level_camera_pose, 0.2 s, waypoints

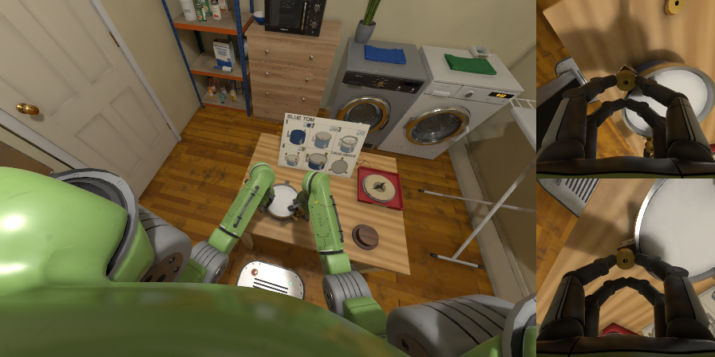R 156 762 283, 0 100 0, -47 -1 88, 21, tips 18 -18 146, 18 19 146, -18 7 142, -18 -5 142. L -19 761 316, 1 100 1, 61 -1 80, 21, tips 19 18 147, 18 -19 146, -18 -7 142, -18 7 143. Base. Camera 1632, 0 86 51, 100 0 0
R539690321500600500453499588021t500500500i500500500m500500500r500500500 L495690329501600501561499580021t500500500i500500500m500500500r500500500 B500500500

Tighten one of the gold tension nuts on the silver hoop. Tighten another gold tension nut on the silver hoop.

R539690319500600500495500600006t500513495i500480492m500492496r500508496 L494690328500600500578500563007t500487495i501517494m500503499r500497499
